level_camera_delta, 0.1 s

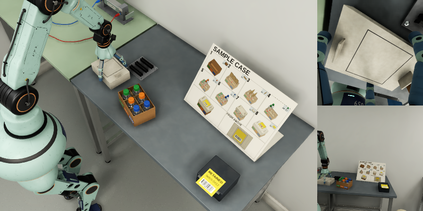R -259 1174 1109, 0 100 1, 63 1 -78, 142, tips 0 -82 146, 71 41 146, -71 41 147. Base. Camera 1217, -1 80 60, 100 1 0

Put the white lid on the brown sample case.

R500503500500500500500t500500500i499499500m501499500 B500500500
